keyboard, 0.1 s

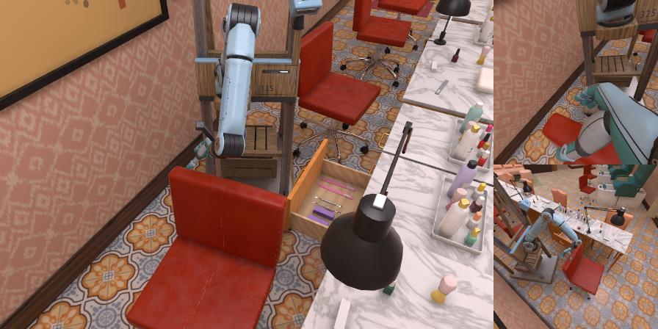R -197 843 920, -70 71 0, 16 16 97, 88, tips 15 -4 124, 21 98 126, 4 98 125, -12 99 122, -28 99 105. Camera 1201, -1 69 72, 100 1 0

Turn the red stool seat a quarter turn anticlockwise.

> a4 f3 s1 e1 x1
